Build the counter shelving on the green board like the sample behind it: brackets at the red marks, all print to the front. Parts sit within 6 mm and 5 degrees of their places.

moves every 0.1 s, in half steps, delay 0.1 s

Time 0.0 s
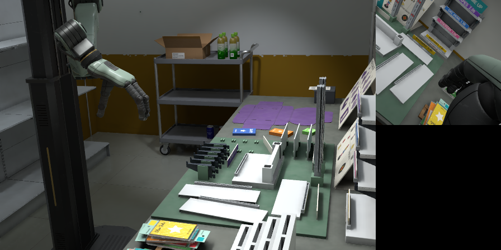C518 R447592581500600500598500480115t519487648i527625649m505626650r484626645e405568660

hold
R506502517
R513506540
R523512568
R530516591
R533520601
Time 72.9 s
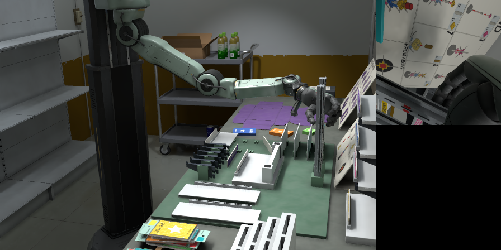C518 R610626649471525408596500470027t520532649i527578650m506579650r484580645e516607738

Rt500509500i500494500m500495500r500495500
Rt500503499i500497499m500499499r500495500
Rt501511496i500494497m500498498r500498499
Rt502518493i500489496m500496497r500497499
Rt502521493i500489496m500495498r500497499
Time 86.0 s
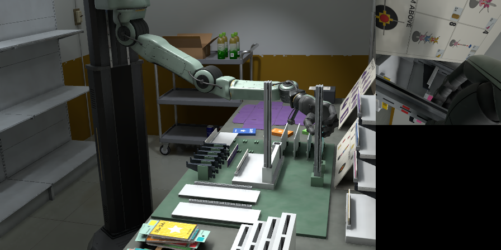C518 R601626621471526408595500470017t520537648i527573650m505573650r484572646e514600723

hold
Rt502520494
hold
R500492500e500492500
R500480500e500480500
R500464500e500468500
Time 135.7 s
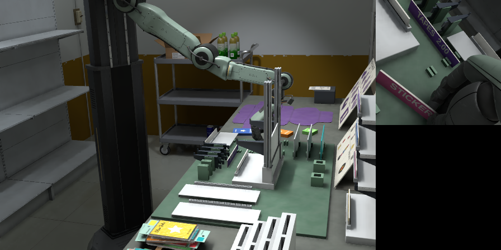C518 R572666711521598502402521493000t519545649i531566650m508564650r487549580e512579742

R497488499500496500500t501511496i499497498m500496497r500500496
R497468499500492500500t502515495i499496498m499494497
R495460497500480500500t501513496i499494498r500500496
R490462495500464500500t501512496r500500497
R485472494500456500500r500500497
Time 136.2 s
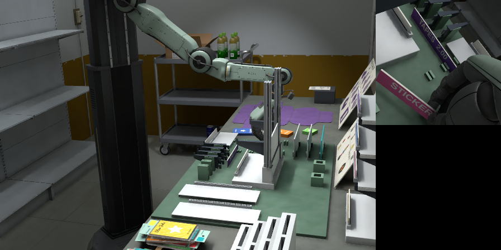C518 R571659710521598504404521482000t519547648i531565650m508564650r487549575e506587745

R487478494500452500500m500494497r500501497
R487482494498448501500
R487484494498448501500r500501497
R487486494500448500500
R485486492500448500500r500501497
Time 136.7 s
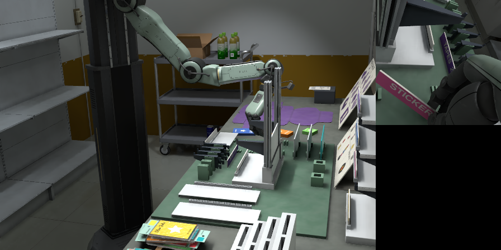C518 R568653709516598513423521439000t519547648i531565650m508564649r486550570e496597749

R480486492498448501500
R477486489498448501500
R468488485498454501500
R453488480496462501500
R438488472494468500500
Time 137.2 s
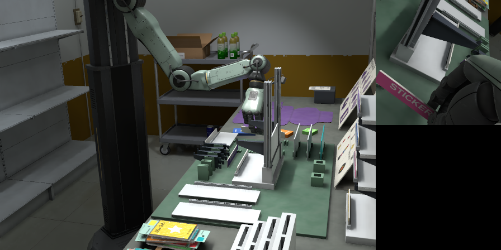C518 R560649706508598518460520411000t519547648i531565650m508564649r486551568e482607751

R419488466492470501500
R410488456491472503500
R410488450491476503500
R420492438492480503500
R435494425493488504500
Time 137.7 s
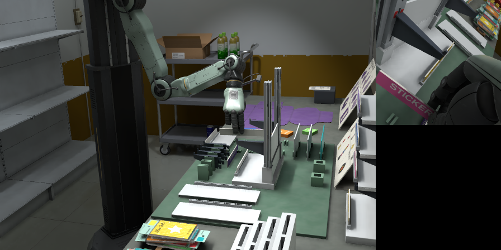C518 R535646692502599511487512402000t519547648i531565650m508564649r486551568e462615753

R454496412493496504500
R470500403495504504500
R479500398495508504500
R484500396495510504500
R484500396495510504500
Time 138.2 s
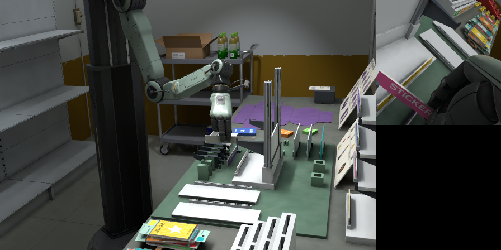C518 R526645668499600508485507401000t519547648i531565650m508564649r486551568e464613743

R484500396494510502500
R485502398494510502500
R485508398494510502500
R484516402496510501500
R486524408496510501500
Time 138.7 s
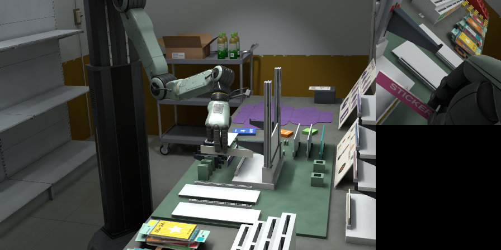C518 R521647639497600505476504403000t519547648i531565650m508564649r486551568e470605728

R488528420496508501500
R490528432497506499500
R493526446497506499500
R494522458
R498520473
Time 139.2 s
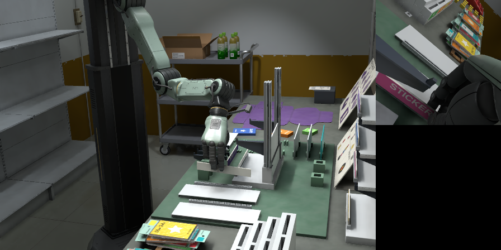C518 R517654620496600504470503405000t519547648i531565650m508564649r486551568e473597716

R498518488
R499512498
hold
R503502501
hold
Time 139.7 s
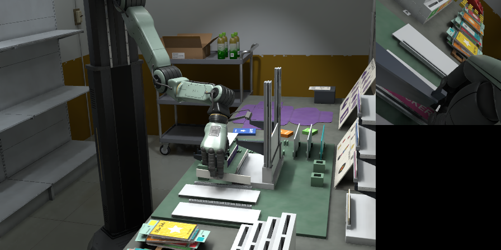C518 R517658617497600504470502405000t519547648i531565650m508564649r486551568e473596715

R500500500
R500500500
R499504503496498501500
R499506503492496501500
R499506503490496501500
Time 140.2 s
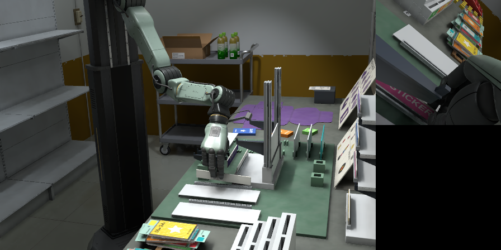C518 R517659617496600499472498404000t519547648i531565650m508564649r486551568e472598716

R501504502492496503500
R499508503494496502500
R498510501494498502500
R500512500
R501512502499500498500
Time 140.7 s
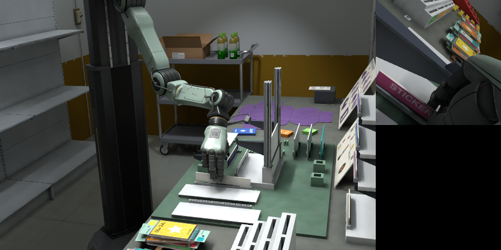C518 R516661617494600495474494404000t519547648i531565650m508564649r486551568e471600719

R500512500499500496500
R498510501498502494500
R496508501498502494500
R498506501
hold
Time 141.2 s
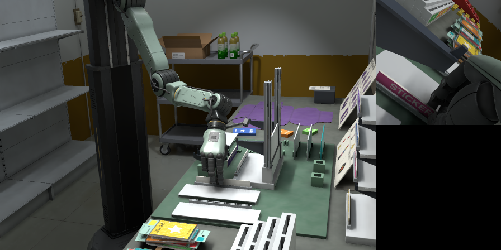C518 R516663617498600494473493404000t519547648i531565650m508564649r486551568e470601720

hold
Rt501506498i499497499m500497499
Rt501500500i500499500m500499500
Rt500499500i500501500m500501500
hold
Rt500499500i500502500m500501500
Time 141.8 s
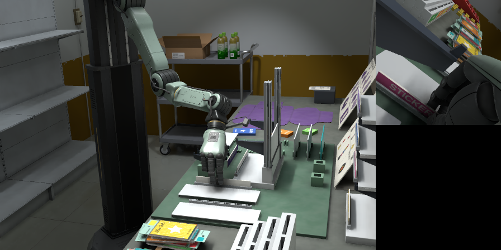C518 R516664617498600494473493404001t520545648i531566650m508565650r486551568e470601720

Rm500502500
Rt500495500i500505500m500506500r500500501
Rt500495500i500505500m500507500r500498505
Rm500505500r500499506
Rr500499507
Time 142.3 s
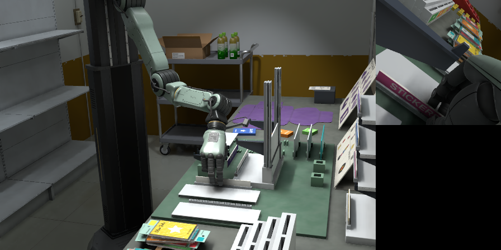C518 R516664617498600494473493404013t519540648i531572650m508572650r487549572e470601720

R500496500r500499506
R500490500r500499505
R500482500
R500474500
R499470498t500496500i500504500m500504500
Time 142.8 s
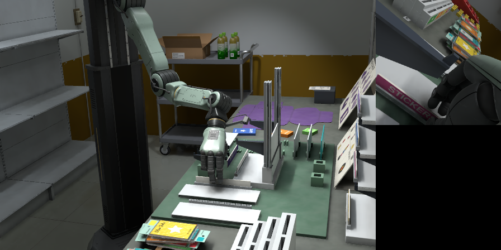C518 R516660617498600494473493404013t519540648i531572650m508573650r487548579e470601720

R499472496502500499500t500492500i500508500m500507500
R498474488502502499500t500490500i500510500m500510500
R498478480504502499500t500489500i500511500m500511500
R496482476506502498500t500489500i500511500m500511500
R496486476506502498500t500489500i500511500m500511500
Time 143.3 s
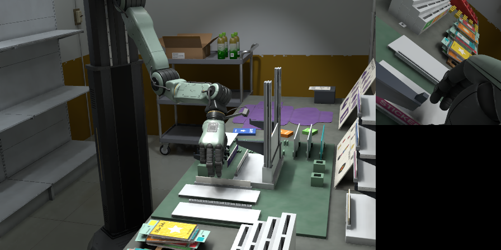C518 R516653614499600497471496404041t519526648i531587650m508587650r487548579e471598716

R499490477504502499500t500488500i500511500m500511500
R501498478504502499500t500488500i500511500m500511500
R504504480t500489500i500511500m500510500
R504508482502500499500t500489500i500511500m500510500
R504510486502502499500t500489500i500510500m500511500
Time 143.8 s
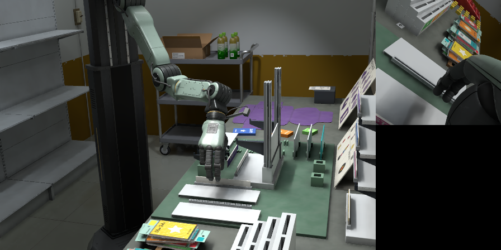C518 R516653608500600500470500405077t519509649i531605650m508604650r487548579e473593710

R504506488502502499500t500489500i500510500m500511500
R504506492t500490500i500510500m500510500
R503506497
R500508500
R500506500
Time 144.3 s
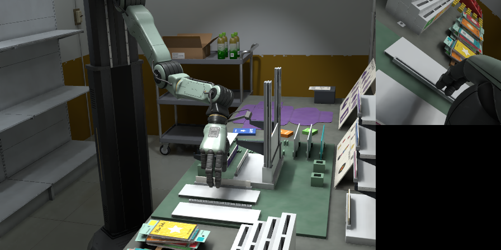C518 R517655606501600501469501405103t519495649i531618650m508617650r487548579e474590707

R500504500
hold
hold
R498524501
R498546501
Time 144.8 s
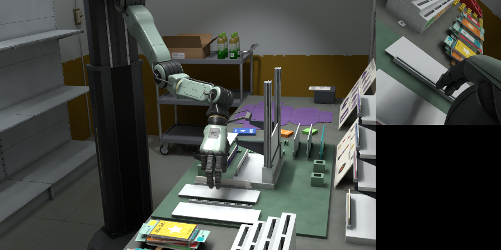C518 R517658606500600501469501405104t519495649i531618650m508617650r487548579e475590707

R500550500
R502542499
R501532502
R499520503
R500508500
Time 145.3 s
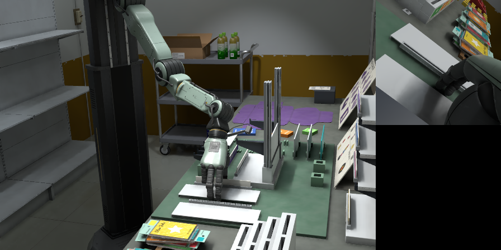C518 R517668606500600501469501405104t519495649i531618650m508617650r487548579e476587705

R500502500
R500502500502500499500
Rt500502500i500498500m500498500
Rt500506500i500494500m500494500
Rt500509500i500492500m500491500
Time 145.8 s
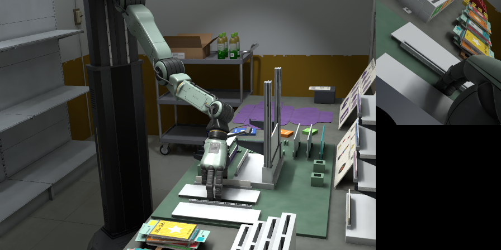C518 R517669606500600501469501405099t519498649i531615650m508617649r487548579e476587704

Rt500506500i500490500m500488500
Rt501500500i499500500m500494500
Rt500505500i499499500m500499500
Rt501513501i499496500m500497500r500500498
Rt500519501i500492501m500494500r500500496
